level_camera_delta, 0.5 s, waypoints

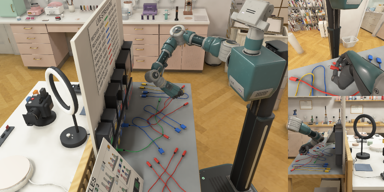R 182 905 1278, 36 82 45, 76 2 -65, 1, tips 18 35 106, 19 56 108, 7 44 63, -10 42 56, -22 42 51. Base. Camera 972, -2 58 81, 100 3 0

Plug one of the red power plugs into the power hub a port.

R463458491501456506499t502513492i503487491m500501499r499502499l500500499 B500500500
